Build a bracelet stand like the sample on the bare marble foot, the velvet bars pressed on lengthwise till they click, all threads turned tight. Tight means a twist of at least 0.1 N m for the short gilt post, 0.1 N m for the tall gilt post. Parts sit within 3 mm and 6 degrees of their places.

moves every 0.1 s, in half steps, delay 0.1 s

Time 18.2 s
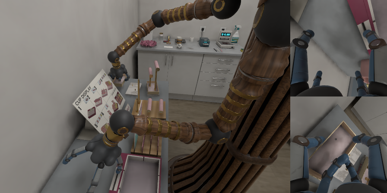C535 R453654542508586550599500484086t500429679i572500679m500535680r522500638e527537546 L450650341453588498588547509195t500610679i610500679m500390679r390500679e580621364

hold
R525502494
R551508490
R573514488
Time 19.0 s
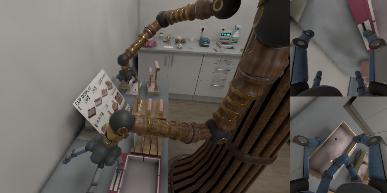C535 R472659539507586550599501485086t500429679i572500679m500535680r522500638e537538554 L450650341453588498588547509195t500610679i610500679m500390679r390500679e580621363

R549510490
R525510492
R510512498
R501510498
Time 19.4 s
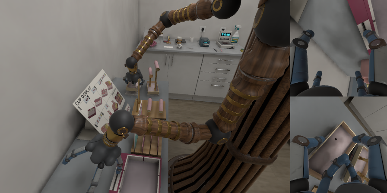C535 R484662538507586550599501485086t500429679i572500679m500535680r522500638e542539557 L450650341453588498588547509195t500610679i610500679m500390679r390500679e579621363

R500508498
R501506498498500500500
R501508498
R501510498
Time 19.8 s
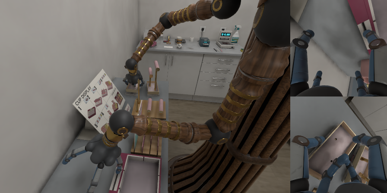C535 R484665538507587549599501485086t500429679i572500679m500535680r522500638e542541556 L449650341453588498588547509195t500610679i610500679m500390679r390500679e579621363

R501512498
R501510498
R501508498
R501504498
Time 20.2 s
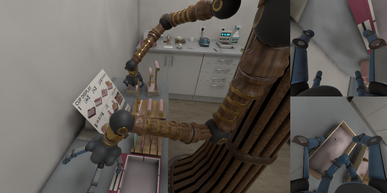C535 R484668538507587549599501485086t500429679i572500679m500535680r522500638e542543556 L449650341453588498588547509195t500610679i610500679m500390679r390500679e579621363

hold
hold
Rt500480499m500509499
Rt500471497m500508499
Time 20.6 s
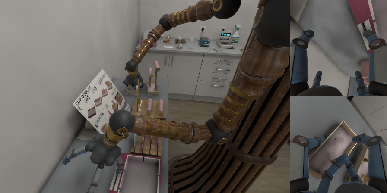C535 R483669538507587549599501485087t500429679i572500679m500535680r522500638e542544555 L449650341453588498588547509195t500610679i610500679m500390679r390500679e580621363

Rt500471496m500508499
Rt500495499m500510500
Rt500511502m500506500
Rt500515502
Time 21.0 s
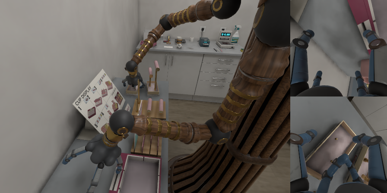C535 R483669538507587549599501485122t500404677i572500679m500545679r522500638e542544555 L449650341453588498588547509195t500610679i610500679m500390679r390500679e580621363

Rt500510501
Rt500505501
hold
hold
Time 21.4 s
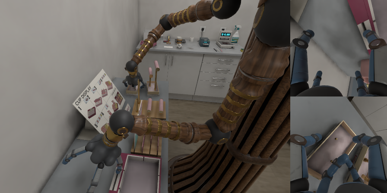C535 R483669538507587549599501485111t500417679i572500679m500547679r522500638e542544555 L449650341453588498588547509195t500610679i610500679m500390679r390500679e580621363

R502470491
R500442484
R497430480
R499434480
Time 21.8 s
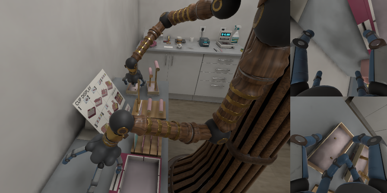C535 R483661536506587549599501485110t500417679i572500679m500548679r522500638e542540557 L449650341453588498588547509195t500610679i610500679m500390679r390500679e580621363

R499458488
R501486496
hold
hold
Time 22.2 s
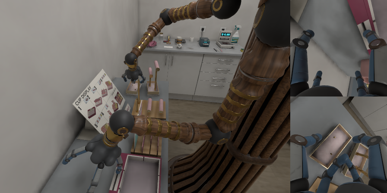C535 R483654534507587549599501485110t500417679i572500679m500548679r522500638e542535558 L449650341453588498588547509195t500610679i610500679m500390679r390500679e579621363

R502474485498502500500t500505500i497500500m500497500r477500527
R507448469494502501500t500511500i492500500m500491500r453500541
R509430454490502502500t500514500i488500500m500488500
R512424441488504503500t500511500i488500500m500488500
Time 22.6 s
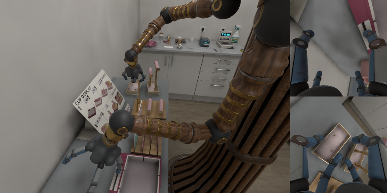C535 R484647529506588546599501484097t500425679i567500679m500542679r493500670e543532559 L449650341453588498588547509195t500610679i610500679m500390679r390500679e580621363

R510420434489506505500t500512500i488500500m500487500
R511422427486506503500t500512500i488500500m500488500
R510426423484506502500t500513500i488500500m500494500e497474503
R510432421484506502500t500513499i488500500m500495499
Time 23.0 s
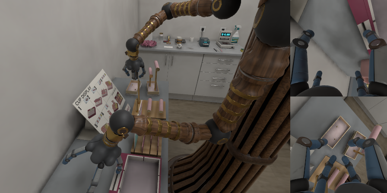C535 R486630514505593537598503480067t500441679i553500679m500528679r476500679e545526562 L449650341453588498588547509195t500610679i610500679m500390679r390500679e579621363

R510438415484506504500t500513499i488500500
R511442411484506504500t500513500i488500500
R510452407484506502500t500512500i488500500
R509466401484506502500t500512500i487500500
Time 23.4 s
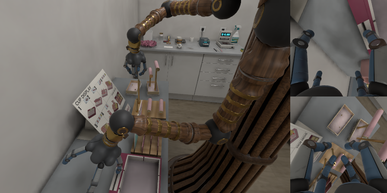C535 R488617496503597526597503476047t500458679i538500679m500525679r476500679e543523561 L449650341453588498588547509195t500610679i610500679m500390679r390500679e579621363

R508486397482506502500t500512500i488500500
R504506398482506502500t500512500i494500499
R502534407484506502500t500505500i496500499e467550467
R501558419486506503500m500499500r501500500
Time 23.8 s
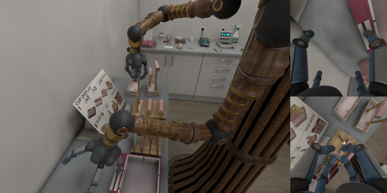C535 R489616473502599513596502471032t500473679i526500679m500525679r476500679e537529556 L449650341453588498588547509195t500610679i610500679m500390679r390500679e579621363

R499578438486506503500t500502499i493500498m500495498r505500498
R500588457486504503500t500502500i499500500m500500501r499500500
R500578475488504503500t500503499i497500499m500497499r503500499
R502560491490502502500t500501500i503500501m500503501r497500501
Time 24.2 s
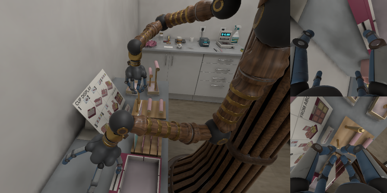C535 R489633461501600504594500467028t500475679i523500678m500523678r477500678e534543550 L449650341453588498588547509195t500610679i610500679m500390679r390500679e579621363

R503532497i502500501
hold
R502500500m500501500
R502500500
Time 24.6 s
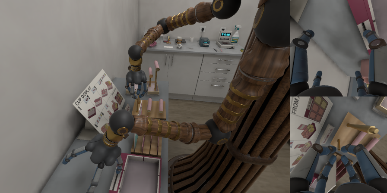C535 R489639460501600501594500466030t500475678i524500679m500525679r476500679e537549550 L450650341453588498588547509195t500610679i610500679m500390679r390500679e579621363

hold
hold
R503514497
R505532497499502502500
R505540497
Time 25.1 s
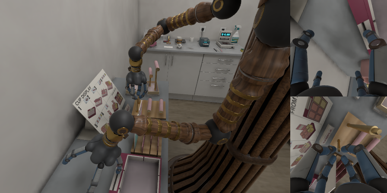C535 R489642460501600500594500466030t500475678i524500679m500525679r475500679e537550550 L449650341453588498588547509195t500610679i610500679m500390679r390500679e579621363

R504538499
R502538500
R500534498
R501520498
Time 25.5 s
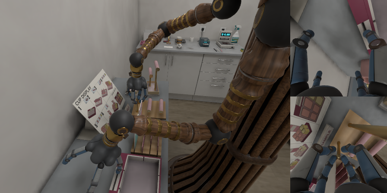C535 R489651460500600500594500466030t500475678i524500679m500525679r475500679e539554548 L449650341453588498588547509195t500610679i610500679m500390679r390500679e579621363

R503506497
hold
hold
Rt500502500i498500500m500498500r502500500
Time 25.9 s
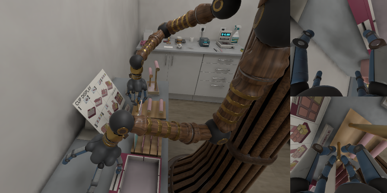C535 R490653460500600500594500466030t500475678i524500679m500525679r475500679e539556548 L449650341453588498588547509195t500610679i610500679m500390679r390500679e579621363

Rt500504500i495500500m500495500r505500500
hold
Rt500504500i495500500m500495500r505500500
Rt500504500i495500500m500495500r505500500
Rt500504500i495500500m500495500r505500500
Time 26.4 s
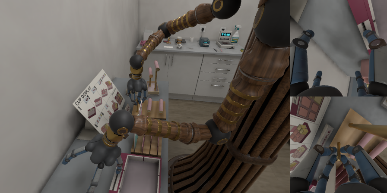C535 R490653460500600500594500466021t500480678i520500679m500520679r480500679e539556548 L449650341453588498588547509195t500610679i610500679m500390679r390500679e579621363

Rt500504501i495500500m500495500r505500500
Rt500504501i494500500m500495500r506500500
Rt500505500i494500500m500494500r506500500
R502496500t500502499i497500499m500498499r503500499
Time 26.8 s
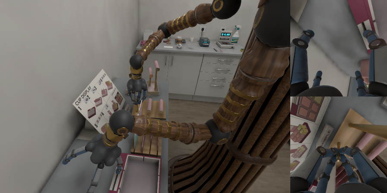C535 R490653460500600500594500466011t500484680i515500680m500515679r485500680e539556548 L449650341453588498588547509195t500610679i610500679m500390679r390500679e579621363

R502482500t500507495i489500493m500490493r510500493
R500464498t500513492i481500487m500482488r519500487
R489456499500498500500t500516490i476500484m500478485r524500484
R476456504t500515491i477499485m500479486r523500485
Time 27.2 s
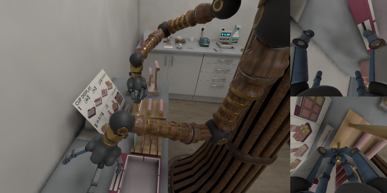C535 R489649460499600500594500466008t500486679i513500679m500513678r486500679e539554549 L449650341453588498588547509195t500610679i610500679m500390679r390500679e579621363

R458446514500498500500
R443438528500498500500m501479487r522500486
R442438549502496500500
R450446566501496498500
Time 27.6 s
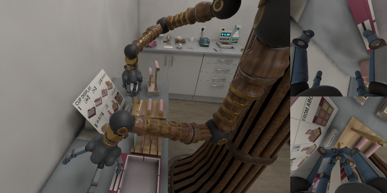C535 R480637464499600500594501467007t500486678i513500679m500513678r487500679e536546550 L449650341453588498588547509195t500610679i610500679m500390679r390500679e579621363

R465458583500496500500
R480470594500496500500e538462538
R496482600500496500500e546468538
R504492602500496500500e557482538
